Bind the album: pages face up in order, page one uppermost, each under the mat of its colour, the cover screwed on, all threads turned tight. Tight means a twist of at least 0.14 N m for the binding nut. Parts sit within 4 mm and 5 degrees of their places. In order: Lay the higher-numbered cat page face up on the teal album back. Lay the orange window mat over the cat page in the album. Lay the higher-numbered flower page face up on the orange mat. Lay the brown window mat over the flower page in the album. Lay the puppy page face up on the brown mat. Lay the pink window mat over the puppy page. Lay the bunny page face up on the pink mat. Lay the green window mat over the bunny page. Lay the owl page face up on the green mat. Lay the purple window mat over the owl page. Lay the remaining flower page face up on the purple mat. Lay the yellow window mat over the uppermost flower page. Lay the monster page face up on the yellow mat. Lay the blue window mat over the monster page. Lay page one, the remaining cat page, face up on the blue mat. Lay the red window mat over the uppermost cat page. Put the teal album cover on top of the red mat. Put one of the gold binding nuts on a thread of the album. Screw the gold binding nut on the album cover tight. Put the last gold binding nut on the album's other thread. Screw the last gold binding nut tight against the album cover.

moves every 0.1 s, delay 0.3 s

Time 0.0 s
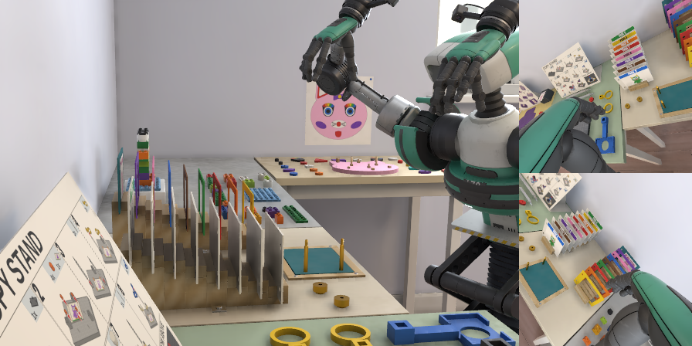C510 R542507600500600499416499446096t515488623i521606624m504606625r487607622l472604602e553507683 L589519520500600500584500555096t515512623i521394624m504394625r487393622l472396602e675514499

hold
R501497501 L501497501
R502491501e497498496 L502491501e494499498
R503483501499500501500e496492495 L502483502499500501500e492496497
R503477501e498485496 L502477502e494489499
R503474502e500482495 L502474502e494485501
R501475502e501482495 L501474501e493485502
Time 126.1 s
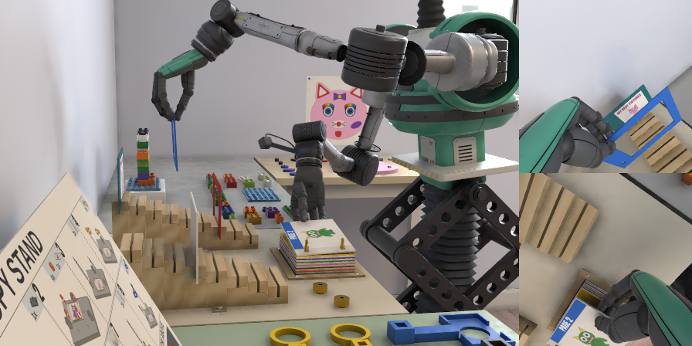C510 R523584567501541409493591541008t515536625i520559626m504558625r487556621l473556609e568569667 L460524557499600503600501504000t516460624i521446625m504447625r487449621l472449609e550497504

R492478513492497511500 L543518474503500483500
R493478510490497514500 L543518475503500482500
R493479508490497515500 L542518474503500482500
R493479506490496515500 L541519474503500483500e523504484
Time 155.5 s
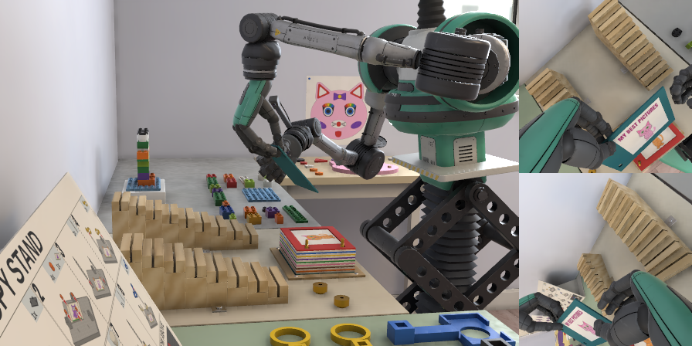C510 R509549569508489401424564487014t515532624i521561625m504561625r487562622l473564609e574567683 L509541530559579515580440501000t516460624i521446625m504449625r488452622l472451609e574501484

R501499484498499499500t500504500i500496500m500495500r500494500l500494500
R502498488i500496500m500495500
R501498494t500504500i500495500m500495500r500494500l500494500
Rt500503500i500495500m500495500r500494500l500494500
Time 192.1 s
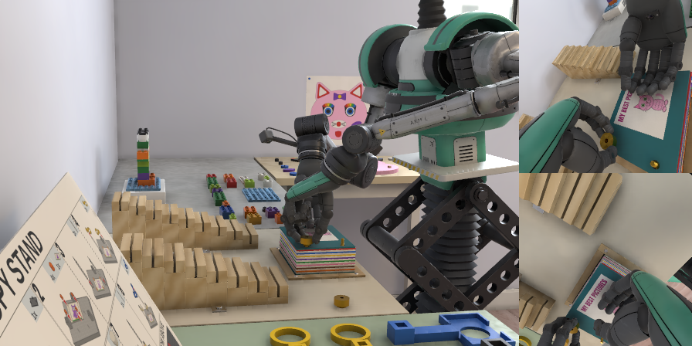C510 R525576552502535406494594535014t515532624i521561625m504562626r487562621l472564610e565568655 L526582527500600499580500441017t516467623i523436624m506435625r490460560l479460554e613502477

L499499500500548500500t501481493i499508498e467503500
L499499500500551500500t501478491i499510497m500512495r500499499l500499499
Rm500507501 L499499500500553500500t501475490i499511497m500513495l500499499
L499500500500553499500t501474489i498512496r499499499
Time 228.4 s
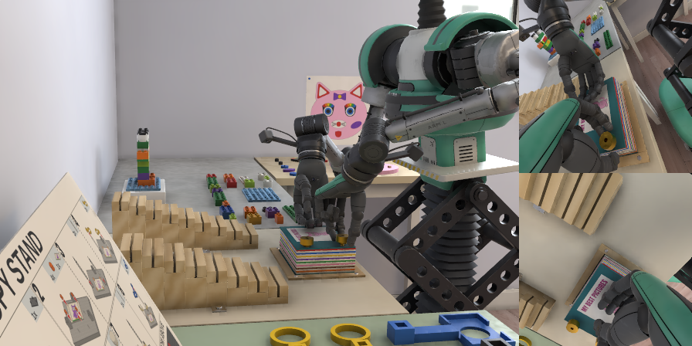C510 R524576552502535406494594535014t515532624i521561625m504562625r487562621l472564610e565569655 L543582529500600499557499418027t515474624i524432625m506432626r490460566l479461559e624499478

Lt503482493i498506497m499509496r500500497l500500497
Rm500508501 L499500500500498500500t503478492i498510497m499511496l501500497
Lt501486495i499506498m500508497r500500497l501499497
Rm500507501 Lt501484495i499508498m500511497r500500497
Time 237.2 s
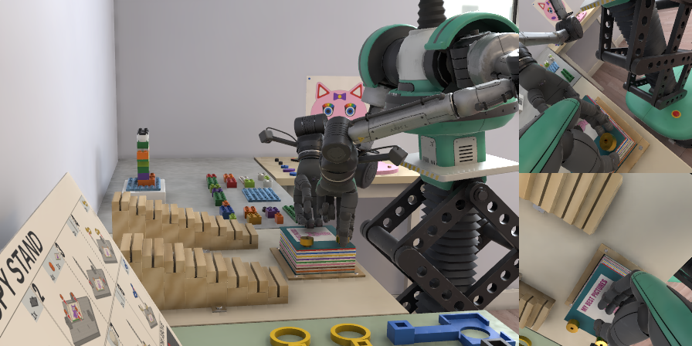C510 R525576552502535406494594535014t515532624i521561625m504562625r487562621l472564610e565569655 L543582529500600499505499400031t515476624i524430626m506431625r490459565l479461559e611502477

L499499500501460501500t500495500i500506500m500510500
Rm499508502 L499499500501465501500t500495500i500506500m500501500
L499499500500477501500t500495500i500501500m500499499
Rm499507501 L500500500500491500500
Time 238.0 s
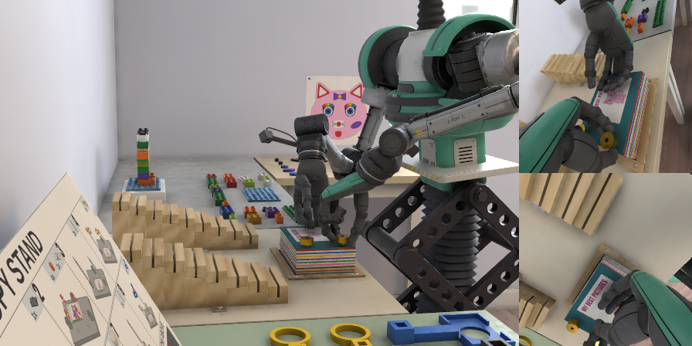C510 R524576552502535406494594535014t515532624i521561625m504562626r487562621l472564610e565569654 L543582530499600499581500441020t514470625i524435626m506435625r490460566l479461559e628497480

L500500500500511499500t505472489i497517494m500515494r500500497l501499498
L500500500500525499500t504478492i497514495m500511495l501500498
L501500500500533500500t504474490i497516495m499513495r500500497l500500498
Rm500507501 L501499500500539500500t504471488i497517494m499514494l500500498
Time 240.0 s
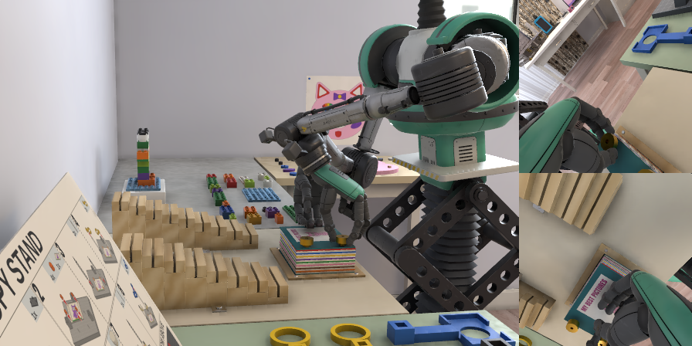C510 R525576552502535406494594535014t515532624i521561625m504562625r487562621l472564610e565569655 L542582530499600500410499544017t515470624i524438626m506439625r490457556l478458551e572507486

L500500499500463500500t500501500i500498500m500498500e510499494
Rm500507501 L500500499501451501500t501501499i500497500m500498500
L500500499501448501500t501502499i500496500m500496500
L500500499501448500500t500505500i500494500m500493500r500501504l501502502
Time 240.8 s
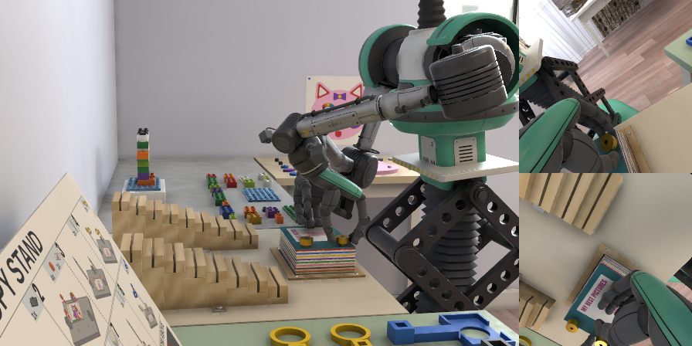C510 R524576552502535406494594535014t515532624i521561625m504562626r487562621l472564610e565568655 L542582529500600499410499457032t515476624i524430626m506430626r490459559l479460553e583507481

L501500501502449500500l500500502
L500500501501449501500r500500502l500500502
Rm499508502 L500500501501448501500
L500500500501448501500l500500502
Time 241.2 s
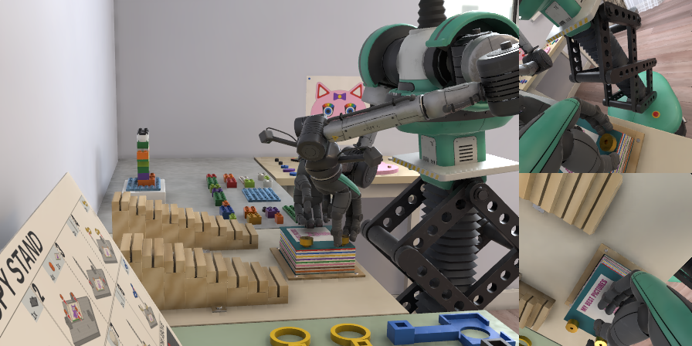C510 R525576552502535406494594535014t515532624i521561625m504561624r487562621l472564610e565568655 L543582529500600499464499407032t515476625i524430626m506430626r490460564l478461556e600505477

L500500500501448501500t500497500i500503500m500502500l501500502
Rm499508502 L500500501501453501500t500493500i500507500m500506500e536492506
L500500501501460500500i500507500
L499499501501464501500t500493499i500507499m500501499
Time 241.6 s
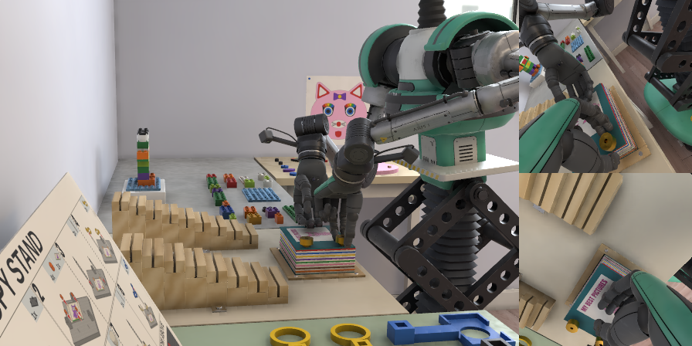C510 R524576552502535406494594535014t515532624i521561625m504561625r487562621l472564610e565568655 L543582529500600499538499408030t515476625i524430626m506431626r490460566l478461559e619500478

Rm500508501 L499499500501476501500t500497499i500503499m500503499
L500499500t501487496i499507498m499508497r500500498l500500499
L500499500500498500500t503476491i498511496m499513495r500500497l500500497
Lt504474490i498513495m499514494
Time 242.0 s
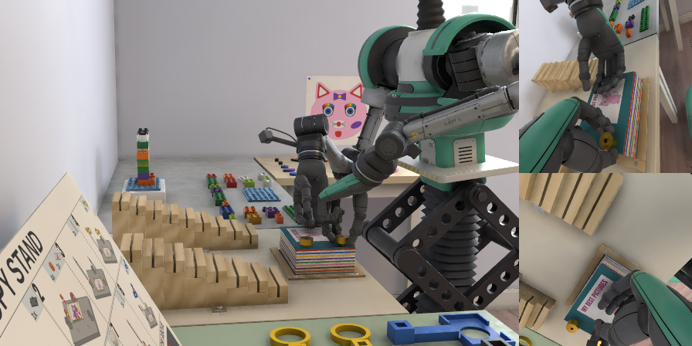C510 R524576552502535406494594535014t515532624i521561625m504562626r487562621l472564610e565569654 L543582530499600500578500437020t514470625i524437626m507433626r490460566l479461559e628497480

Lt504477491r500500497l501500497
L499499500t503480493i498511497m500512496r500500497
Ll501499498
L500499500500506500500m500511496r500500497l500500498
L500499500499519500500
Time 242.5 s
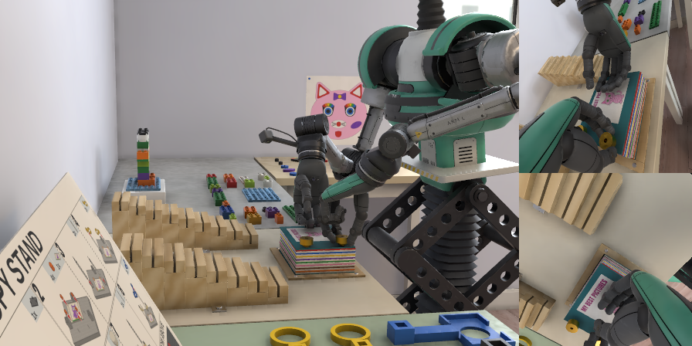C510 R525576552502535406494594535014t515532624i521561625m504562625r487562621l472564610e565569654 L543582530499600500579500439016t514467624i524438625m506435625r491460562l479461556e628497480

L500500499499530499500i498511496r499499497l500500498
L499499500500537499500
L499499500500544500500
L500499500500550500500t502478492r500499499l500499499
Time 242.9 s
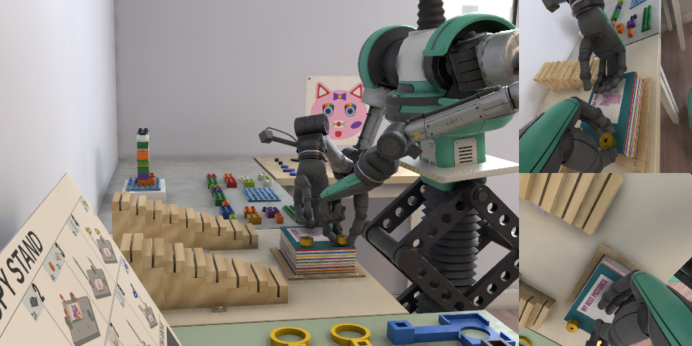C510 R525576552502535406494594535014t515532624i521561625m504562625r487562621l472564610e565569654 L543582529499600499566500425016t515468624i524438626m506435626r491460559l479461554e625498479

L499499500500552500500e455510496
L499499500499553500500t502475490i497512495m500513494r500499499l500499499
L499499500499553500500t502472488i497514495m500514494r500499499l500499499
L499499500499552499500t502471487i497515494m500515493
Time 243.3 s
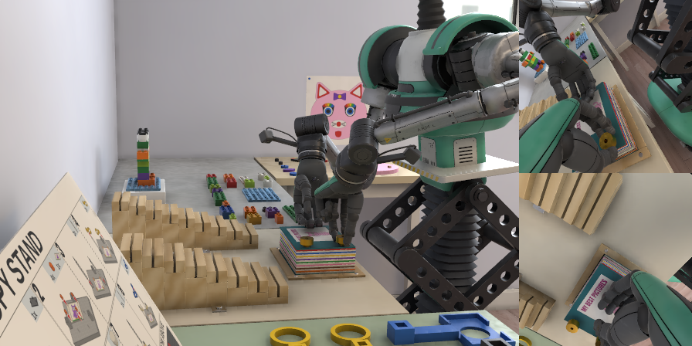C510 R524576552501535406494594535014t515532624i521561625m504562625r487562621l472564610e565569655 L543582529499600499506500400016t515468624i524439625m505435625r490459557l479460552e609503477

L499499500499552499500r500499499e456505508
L499499500498552500500
L499499500498552500500
L500499500498552500500
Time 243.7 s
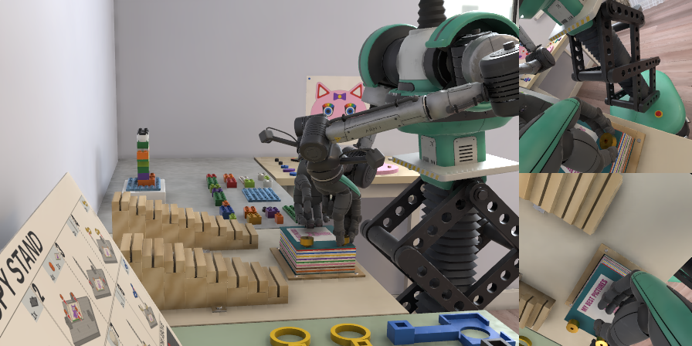C510 R524576552502535406494594535014t515532624i521561625m504562625r487562621l472564610e565569655 L542582529499600500434500425016t516468624i524439625m506436625r490458556l478459551e590506479

L500499500498553500500e472499512
L500499500499553500500t501471488i497514495m500514494
L500499500499552500500
Rm500507501 L500499500498543500500t501482494i498508497m500508497e485493507
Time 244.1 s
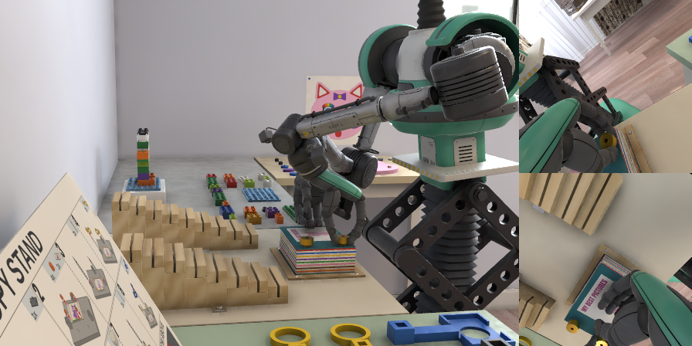C510 R524576552502535406494594535014t515532624i521561625m504562625r487562621l472564610e565569655 L542582530499600500400499492016t516468624i524439625m506436625r490457556l478458551e576508484

Lt500497499i500502499m500502499
L501499499499495500500t500501500i500499500m500499500
L501499499500470501500t500501500i500499500m500498500
Rm499507501 L500499499501454501500t500500499i500498500m500498500
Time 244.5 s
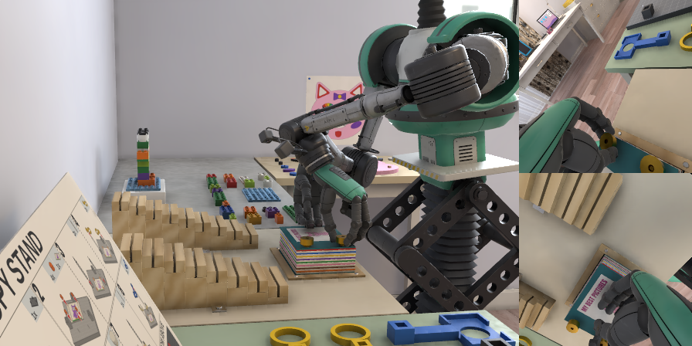C510 R525576552502535406494594535014t515532624i521561625m504562625r487562621l472564610e565569655 L542582530500600500417500556017t516469624i524439625m506436625r490457556l478458551e570506487

L500500499501449500500t501501499i500497500m500497500e519500490
L500500499501449500500t501505500i500493500m500495500r500501502l500501502
L500500499501449501500t500506500i500494500m500497500r500501504l500501503
L500500500501449501500t499504500m501499500r500503505l501503504
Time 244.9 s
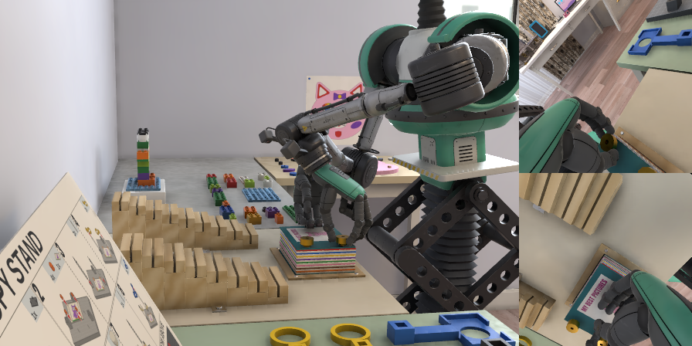C510 R524576552502535406494594535014t515532624i521561625m504562625r487562621l472564610e565569655 L542582530499600499401499512022t515472624i524437625m506434625r490457556l478458551e575506484

L501500500501448500500t499501500r500501506l501501505
L501500500501448501500e541493490
L501500500501449501500r500499503l500500503
Rm500507501 L500500500501449501500r500500502
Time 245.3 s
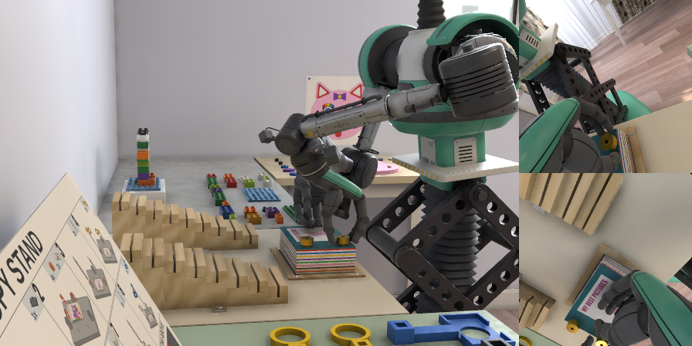C510 R524576552502535406494594535014t515532624i521561625m504561625r487562621l472564610e565569655 L542582529500600499420499440032t515477624i524430625m506430625r490460560l479461555e589506479

L500501500501449501500r500500502l500500502
L500501500501449501500
Rm500508502 L501501501501449501500
L501500501501451501500t500496500i500504500m500504500
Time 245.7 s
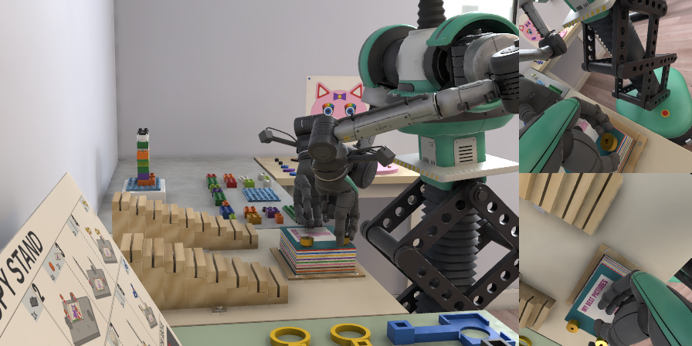C510 R524576552502535406494594535014t515532624i521561625m504561625r487562621l472564610e565569655 L542582529500600499484499401032t515477624i524430625m507430625r490460565l478461558e608503477

L500500501500457501500t500490500i500509500m500510500
L500500501500462501500t500495499i499502499m500502499
L500500501501471501500t501486496i499505498m499506497r500500498l501500498
L500500500501485500500t503478492i498509497m499510495r500500497
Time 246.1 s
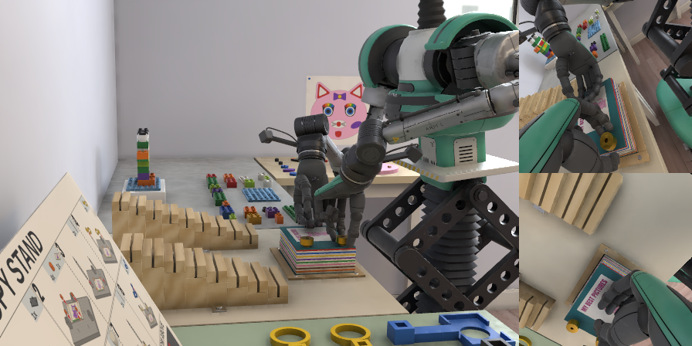C510 R525576552502535406494594535014t515532624i521561625m504562626r487562621l472564610e565569655 L543582529500600499554499416027t515475624i524432625m507433625r490459566l478461559e624499479

Lt503478492i498511497m499512495l501500497
Lt502484495i499508498m500511496r500500497
Li499508498r500500497l500500498
Rm500507501 L499500500499507500500l500500498
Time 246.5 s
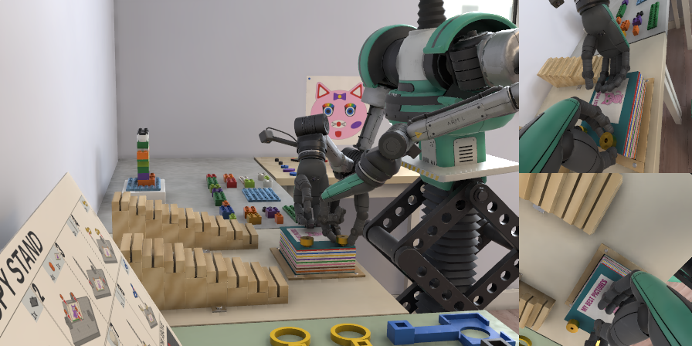C510 R525576552502535406494594535014t515532624i521561625m504562626r487562621l472564610e565569655 L543582530500600500579500438017t515468623i523437624m506435625r490459564l479461558e628497480

L500500499499520500500r500500497l500500498
Rm499506501 L500500499500530500500
L499500500500538500500t500482494i499509497r500499497l500499498
L499499500500546500500t500479492i498511496m499512495l500499498
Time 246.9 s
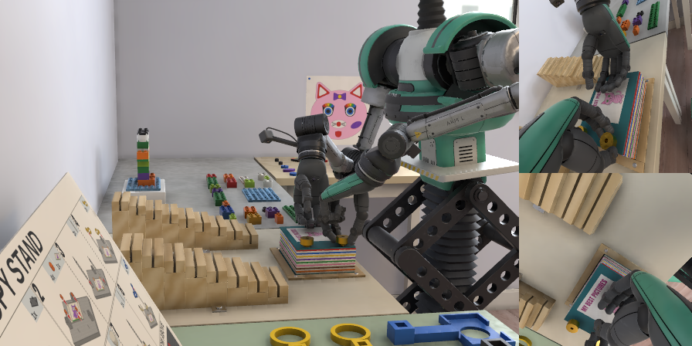C510 R525576552502535406494594535014t515532624i521561625m504562626r487562621l472564610e565569655 L543582530499600499574500432017t516468623i524437625m506436625r491460561l479461555e626498479

L499499500500551500500t500482493i499509497m499510496r499499498l500499498
L499499499499552500500t500479492i498510497m499512496
L499499500499552500500t501476491i498511497m500513495r499499499l500499499e452508500
L499499500499552499500t501475490i498512496m500514494
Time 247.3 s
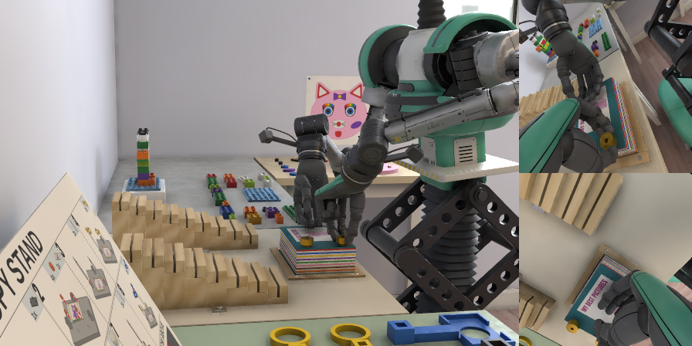C510 R524576552502535406494594535014t515532624i521561625m504562625r487562621l472564610e565569655 L543582529499600499523500403017t516468623i523437624m506436625r491459557l479460552e614502477

Rm500507501 L499499499499553499500m500513494r500498499
L499500500499553500500
L499499500499552500500e458502511
Rm500507501 L499499500498552500500
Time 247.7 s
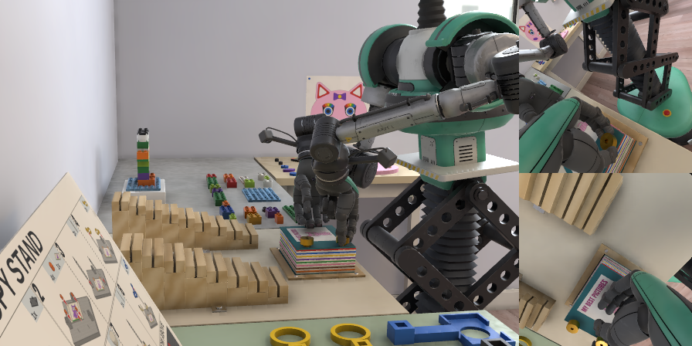C510 R524576552502535406494594535014t515532624i521561625m504562625r487562621l472564610e565568655 L542582529499600500448500414016t516468623i523438625m506436625r490458556l478459551e594506478

L499499500498552500500
L499499500498552500500t499480493i499508497m500509496
L500499500499552500500t499483494i499506498m500508497e477498511
L500500500499552500500
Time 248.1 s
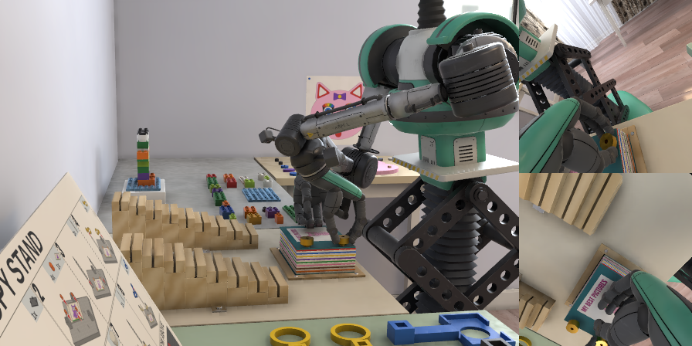C510 R524576552502535406494594535014t515532624i521561625m504561625r487562621l472564610e565569655 L542582529499600500403499476016t516468624i523438624m506436625r490457556l478459551e578507483

L500500500499541499500t500490497i499504499m500505498
L500499500499518499500t500499500i500501500m500501500
L501499499500491500500t501500500i500499500m500499500
L501500499500467501500t500501500i500498500m500498500
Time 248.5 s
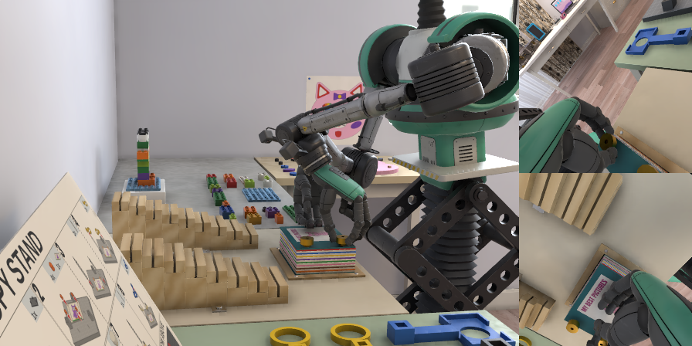C510 R524576552502535406494594535014t515532624i521561625m504561625r487562621l472564610e565569655 L542582530499600500413499550017t515469624i523438624m506436625r490457556l478459551e571506487

L500500500501453500500i500497500m500498500e513499493
L500500500501448500500t501501499i500497500m500497500
Rm500508501 L500500500501447500500t501504500i500495500m500497500r500501502l500501502
L500500499501447501500t501505500m500497500r500502506l500501503
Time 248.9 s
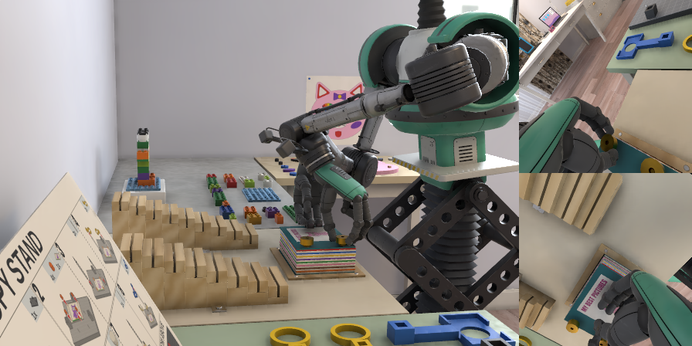C510 R525576552502535406494594535014t515532624i521561625m504561625r487562621l472564610e565569655 L542582530499600499404499529022t514472624i523436625m506434625r490457556l478459551e573507485

L499500500501447501500i500497501r500501504l501503504
Rm500508502 L499500500501447500500t500501500r500503504l501501505
L499500500501448500500r500502504
L500500500501448501500l500499503
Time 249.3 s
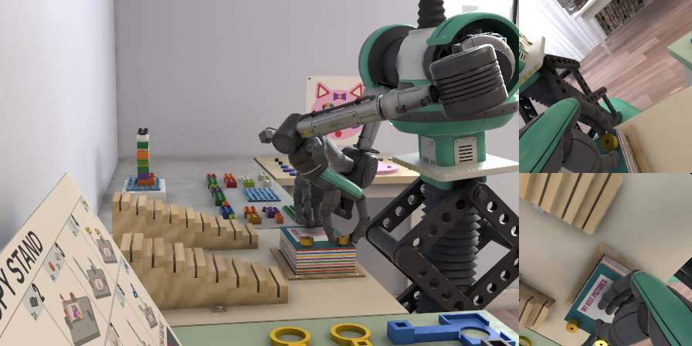C510 R525576552502535406494594535014t515532624i521561625m504561625r487562621l472564610e565569655 L542582529499600499411499454030t515476624i523431625m506431625r490458560l478460554e586507480

L500500499501447501500r500500502l500500502
L499500499501447501500r500500502
Rm499507501 L499500500501447501500
L500500500501447501500r500499501
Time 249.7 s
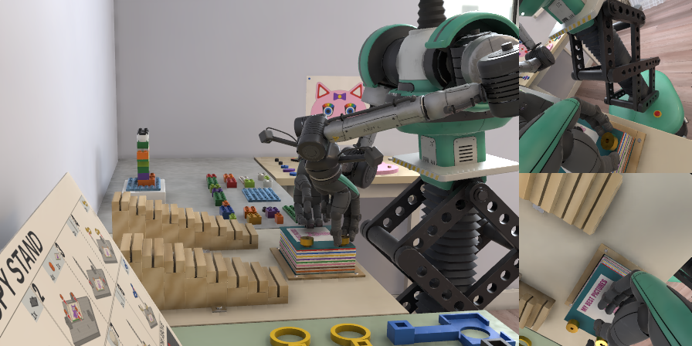C510 R525576552502535406494594535014t515532624i521561625m504562626r487562621l472564610e565569655 L542582529500600498468498405031t515476624i523430626m506430625r490461564l478460558e604504477

Re503501502 L500500499501450501500t500496500i500505500m500505500e540491506
L500500499501457501500t500491500m500510500
L499499500501462501500t500491501i500506500m500505500
L500500500501471501500t500497501i500500499m500502500
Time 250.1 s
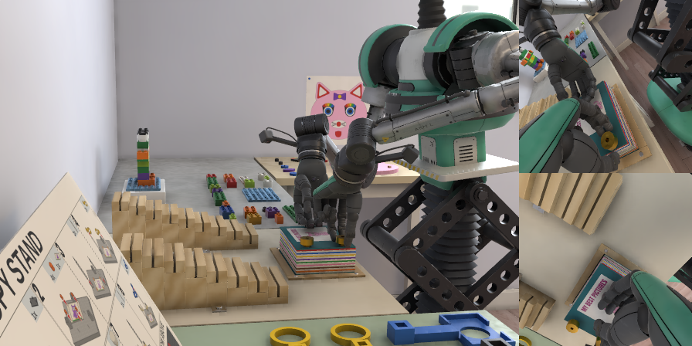C510 R524576552502535406494594535014t515532624i521561625m504562625r487562621l472564610e565569655 L542582529500600498543498410031t515476624i523431626m506430625r490460566l478461559e622500478

L499500500501485501500t500498499i500504499m500504498
L499500500t502486494i499509497m500510496r500500498l501500499
Lt503474490i498514496m500514494r500500497l501500497
Rm500507501 Lt504470487i498515495m499515493r500500497
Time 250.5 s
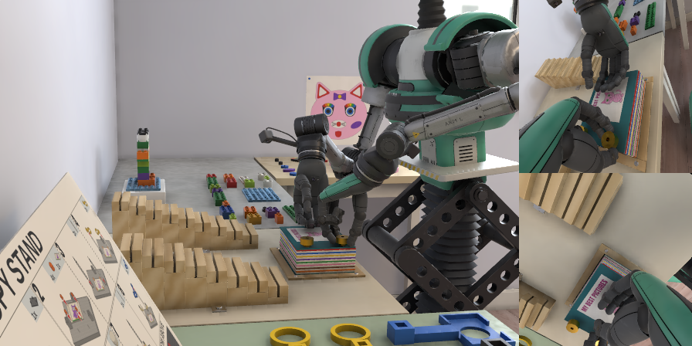C510 R524576552502535406494594535014t515532624i521561625m504562625r487562621l472564610e565569655 L542582529499600499580500440021t515470625i524434625m506435626r490460566l478461559e628498480

L500499500500507500500t504471488i498515495r500500497l501500497
L500499500499520500500m499514494r500500497
L500499501499530499500i497516495r500500497l500500498
L500499501500537499500r500500497l500500498
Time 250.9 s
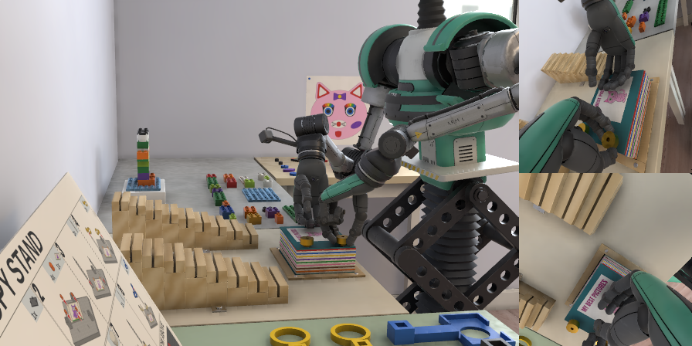C510 R524576552502535406494594535014t515532624i521561625m504562625r487562621l472564610e565569655 L542582529499600500580500440016t515468624i524436625m506438625r490460563l479461556e628498480

L500499501500542500500
L500499501500544500500r500499498l500499498
L501499501500545499500
L501499501499545499500
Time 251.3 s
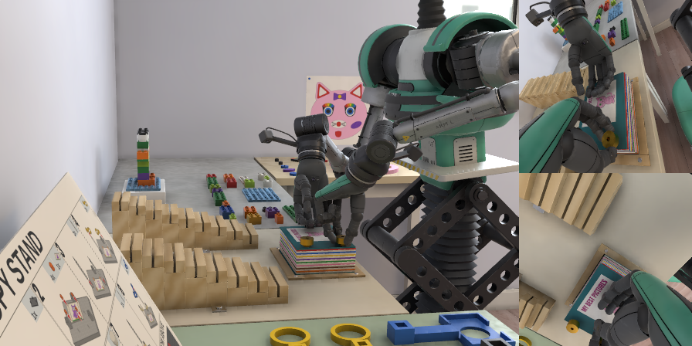C510 R524576552502535406494594535014t515532624i521561625m504562625r487562621l472564610e565569655 L542582529499600499545500411015t515467623i524436625m505439625r490460559l479461554e619500478

L502499501499545499500t500473488m500510495r499499499l500499499
L502499501499541499500i498518493m500508496e462506503
L503499500499537499500t496473488r500499499l500499499
L503499499498534499500
